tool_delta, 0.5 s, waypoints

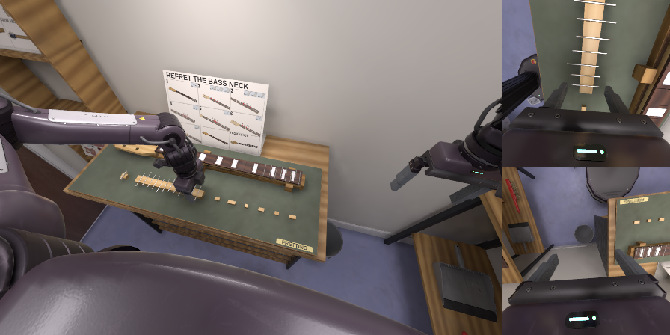R 379 370 200, 0 100 0, -96 0 27, 110. L -198 615 337, 0 100 0, 25 0 97, 72. Base. Head 16 54. Camera 674, 0 82 58, 100 0 0

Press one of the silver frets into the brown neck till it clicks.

R500500500 L500500519 B500500500
